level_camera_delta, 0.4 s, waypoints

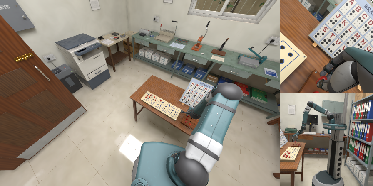R 480 867 428, 0 100 0, 58 0 82, 7, tips 15 35 124, 21 58 125, 4 57 125. Base. Camera 962, 0 78 63, 100 0 0

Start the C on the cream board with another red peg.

R392502611500469500493t501514495i499490496m501494497 B500500500
